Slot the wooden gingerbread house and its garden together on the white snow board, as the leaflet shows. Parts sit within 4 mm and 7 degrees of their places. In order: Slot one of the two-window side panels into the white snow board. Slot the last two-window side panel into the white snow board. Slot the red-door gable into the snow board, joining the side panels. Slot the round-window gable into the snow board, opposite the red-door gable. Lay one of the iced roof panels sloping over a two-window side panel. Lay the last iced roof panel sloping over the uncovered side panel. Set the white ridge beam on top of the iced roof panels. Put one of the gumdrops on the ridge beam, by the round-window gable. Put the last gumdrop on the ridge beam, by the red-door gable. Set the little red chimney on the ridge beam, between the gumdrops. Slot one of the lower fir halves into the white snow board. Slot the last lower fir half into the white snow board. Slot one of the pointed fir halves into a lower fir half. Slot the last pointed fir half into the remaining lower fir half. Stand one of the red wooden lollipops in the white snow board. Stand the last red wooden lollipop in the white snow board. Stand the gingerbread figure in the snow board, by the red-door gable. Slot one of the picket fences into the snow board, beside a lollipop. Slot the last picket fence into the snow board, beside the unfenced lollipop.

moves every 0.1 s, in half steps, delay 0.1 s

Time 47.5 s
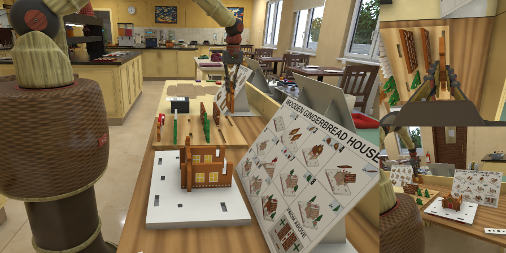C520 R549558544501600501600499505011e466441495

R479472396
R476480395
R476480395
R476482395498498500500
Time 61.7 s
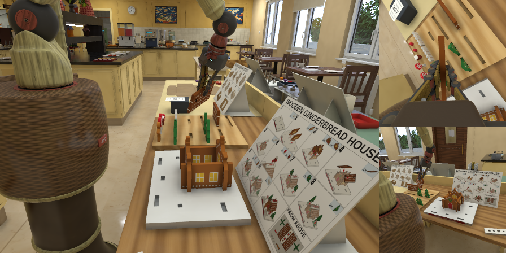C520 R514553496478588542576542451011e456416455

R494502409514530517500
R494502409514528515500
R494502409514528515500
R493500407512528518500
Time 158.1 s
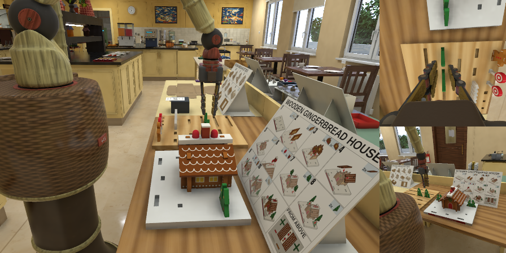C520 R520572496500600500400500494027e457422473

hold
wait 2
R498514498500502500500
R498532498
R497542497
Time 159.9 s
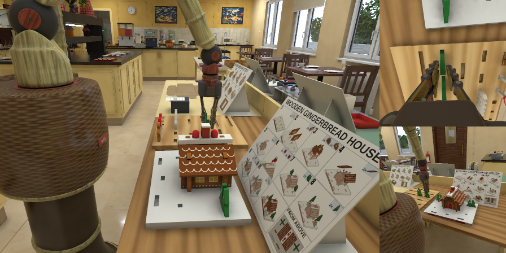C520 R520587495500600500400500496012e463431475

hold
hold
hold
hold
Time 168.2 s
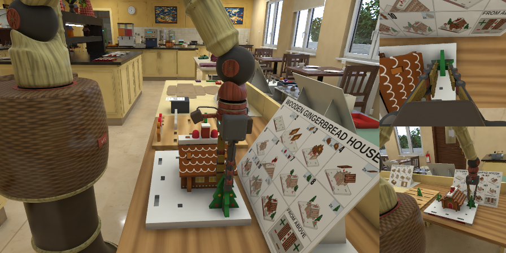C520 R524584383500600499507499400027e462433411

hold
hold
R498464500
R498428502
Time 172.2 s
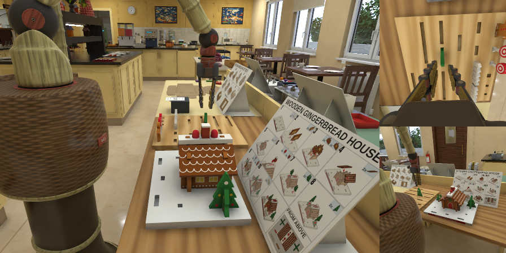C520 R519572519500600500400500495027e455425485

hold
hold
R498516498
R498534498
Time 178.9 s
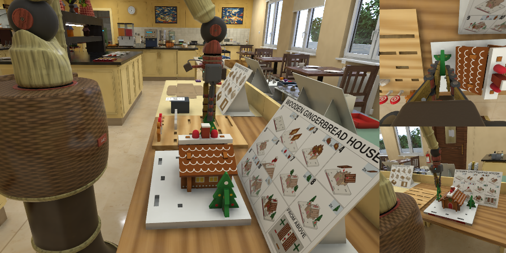C520 R518565456500600500508500400011e452414451

R500510498
R500512498
R498520498
R498528498
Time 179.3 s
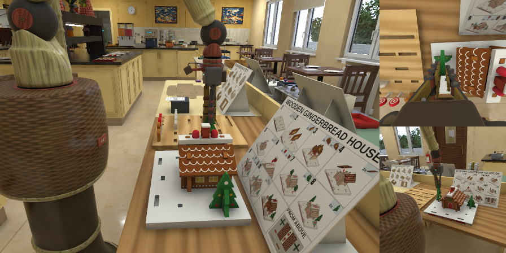C520 R518569456501600501508501400011e454416451

R498540498
R498546498
R498548498
R498544498
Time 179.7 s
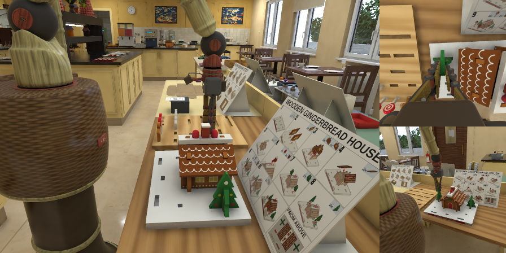C520 R518578456501600501508501400011e459423452

R498524498
R498504498
hold
hold
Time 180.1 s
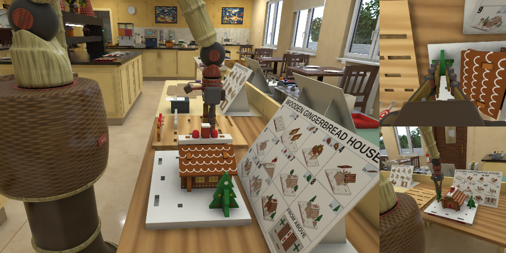C520 R518583456501600501508501400011e461425452

R498498498500500500516
hold
hold
hold
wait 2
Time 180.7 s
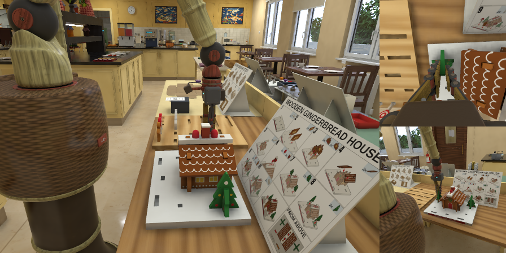C520 R518583456501600501508501400011e461425452

hold
hold
hold
hold
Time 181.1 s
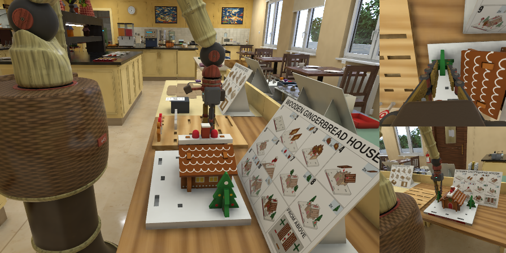C520 R518584456501600501508501400027e461425452

hold
hold
R496464501500498498500
R493432504500494498500
R480422519502484500500
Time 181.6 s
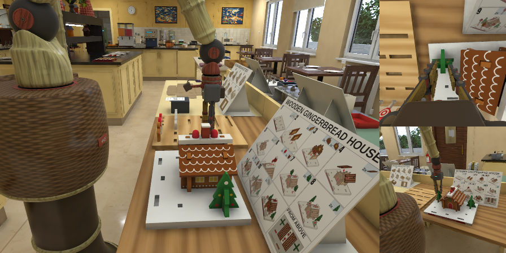C520 R518577457502600500510500400027e457420452

R462434533500472502500
R458456540500466500500
R456478543500464500500
R456490541500464502500
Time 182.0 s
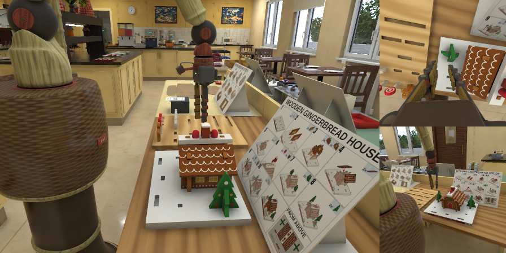C520 R509567465502600501533500406027e448412456

R458492540500464502500
R456494541500464502500
R456492543500464500500
R454492543500464500500
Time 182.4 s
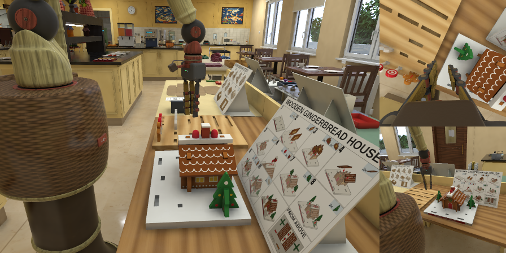C520 R501566475501600500558500418027e443409461

R454492543502464500500
R454494541502464502500
R456492541500464502500
R456492541500464502500
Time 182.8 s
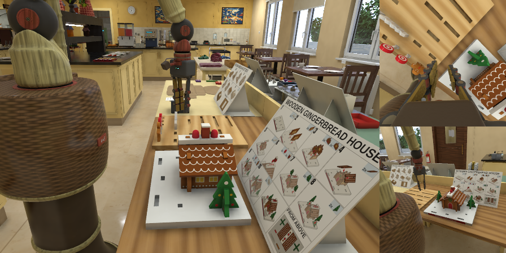C520 R491565485501600500578499437027e437407466

R458492540502464500500
R456494541502464500500
R456494541500464502500
R456492543500464502500
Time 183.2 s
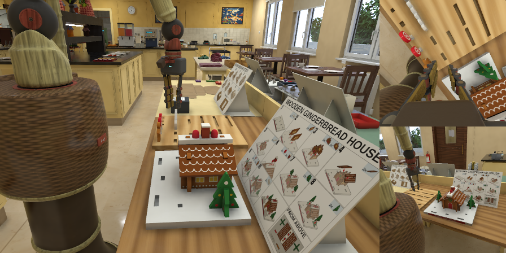C520 R482564494501600500592499461027e432405470

R456492543502464500500
R456494541502464500500
R456498541500466502500
R458512540500466502500
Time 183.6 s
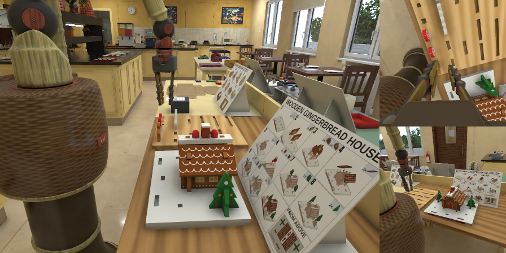C520 R472564504501600500599499487027e427404475

R461528537502468500500
R473548525502478500500
R486558509502490502500
R494540499500496502500
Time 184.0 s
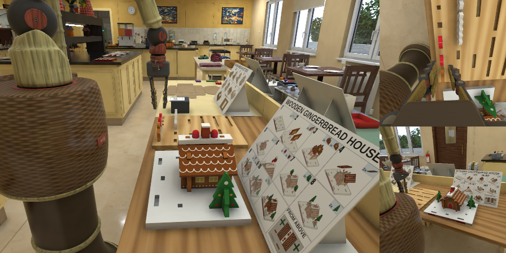C520 R467574510500600501600500505027e430410482

hold
hold
hold
R496514501
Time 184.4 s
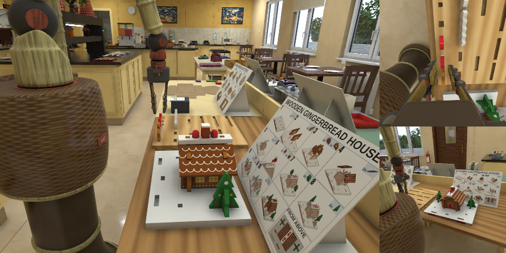C520 R467575510500600501600500505027e431411483

R498534502502502498500
R498544500
R498542498
R496538499
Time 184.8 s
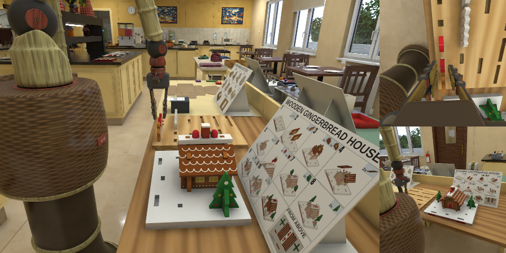C520 R467585510501600501600499504027e436418487

R494534499
R496520499
hold
hold
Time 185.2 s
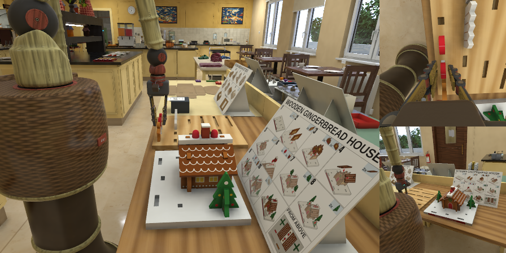C520 R466590511501600501600499504027e438422489

R498496498500500500473
hold
hold
hold
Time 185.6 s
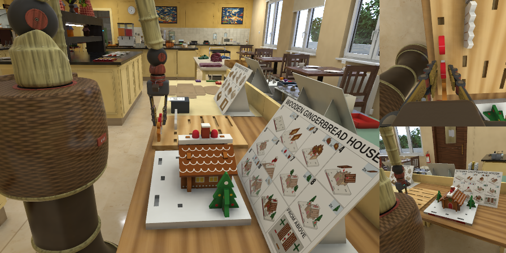C520 R466590511501600501600499504024e438422489

hold
hold
hold
hold
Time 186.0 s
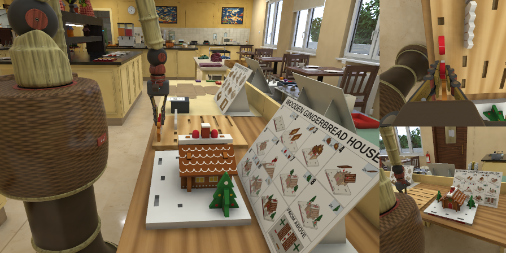C520 R466590511501600501600499504011e438422489

hold
hold
hold
hold
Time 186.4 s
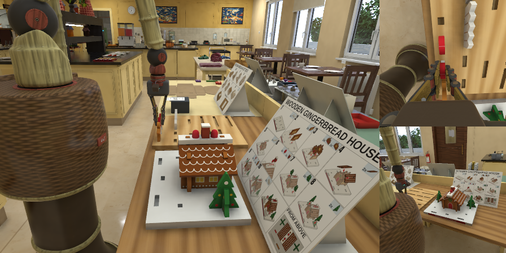C520 R466590511501600501600499504011e438422489

R498464498
R499428496
R501404487
R500400473500500500500
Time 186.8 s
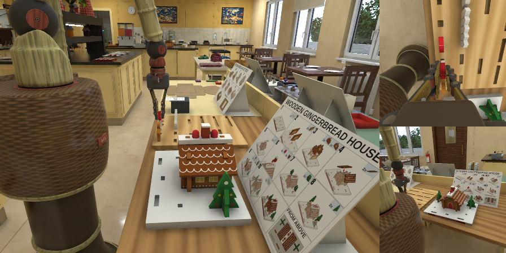C520 R466577510501600501600498504011e431412483

R507402457
R513412440
R517430422
R519448410
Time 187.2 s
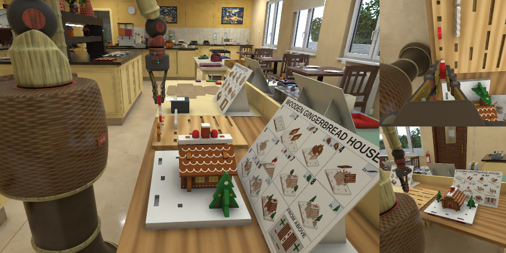C520 R469559497502600502600498505011e421400469

R521464401
R522474397498498500500
R521480393
R521484393
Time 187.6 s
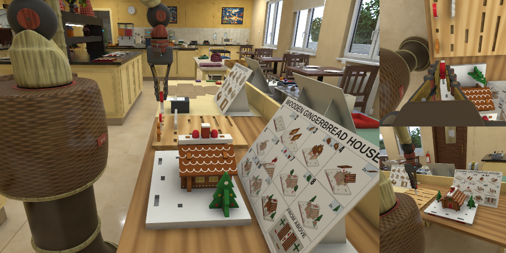C520 R474553475501600503600499506011e419396457

R521484395
R521484395
R521482393
R521482393
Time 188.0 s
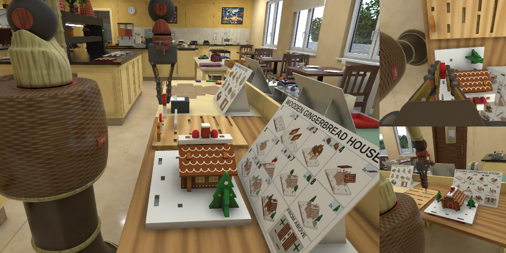C520 R479550453501600503600499505011e419395448

R521484393
R523484392496498499500
R523484394
R521484395
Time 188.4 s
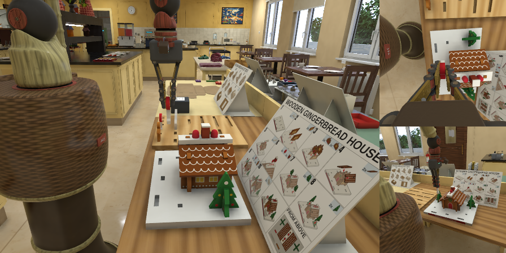C520 R485547430501600502600498506011e420395440

R521484393498500500500
R523484392
R521492395
R520504397
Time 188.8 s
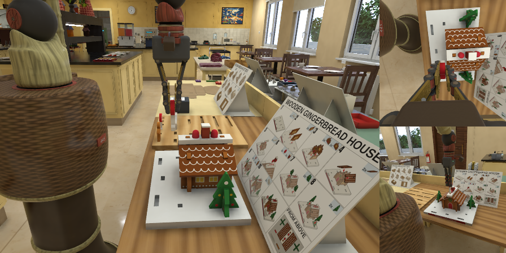C520 R490544407501600502600499506011e424397430

R520520405498498498500
R518536416
R513556431
R509570449
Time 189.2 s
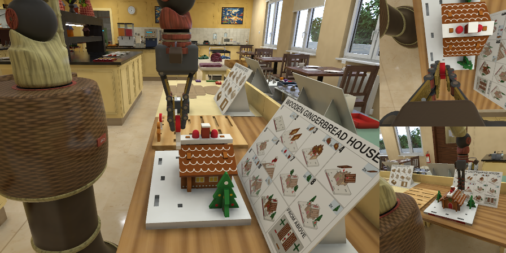C520 R494552389501600502600499507011e432404420

R505576468
R502578483
R499580494
R498578498
